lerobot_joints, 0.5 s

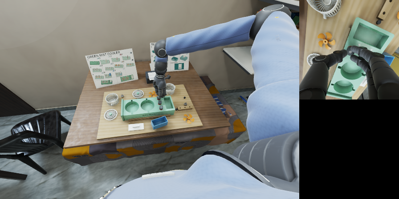R joints 100 47 -115 114 -71 -1 -33, 679 -276 934, 0 -1 -100, -99 -14 0, 8, tips 0 -16 176, 15 14 178, -15 14 178. Torso joints 776. Base. Head -18 50. Camera 131 -30 1588, 61 -19 -77, -30 -95 0
{"j1.pos": 99.9, "j2.pos": 46.7, "j3.pos": -115.2, "j4.pos": 113.8, "j5.pos": -71.4, "j6.pos": -1.3, "j7.pos": -32.7, "grip.pos": 5, "thumb_x.pos": 0.0, "thumb_y.pos": -16.4, "thumb_z.pos": 176.5, "index_x.pos": 15.2, "index_y.pos": 14.0, "index_z.pos": 177.9, "middle_x.pos": -15.2, "middle_y.pos": 14.2, "middle_z.pos": 178.1, "t1.pos": 776.2, "forward.pos": 0.0, "left.pos": 0.0, "turn_left.pos": 0.0, "pan.pos": -17.6, "tilt.pos": 49.7}

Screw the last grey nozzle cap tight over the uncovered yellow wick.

{"j1.pos": 102.7, "j2.pos": 45.7, "j3.pos": -119.2, "j4.pos": 114.3, "j5.pos": -68.5, "j6.pos": -0.5, "j7.pos": -87.4, "grip.pos": 5, "thumb_x.pos": 0.0, "thumb_y.pos": -16.6, "thumb_z.pos": 176.4, "index_x.pos": 15.2, "index_y.pos": 14.4, "index_z.pos": 178.1, "middle_x.pos": -15.2, "middle_y.pos": 14.8, "middle_z.pos": 178.4, "t1.pos": 776.1, "forward.pos": 0.0, "left.pos": 0.1, "turn_left.pos": 0.0, "pan.pos": -17.7, "tilt.pos": 49.7}
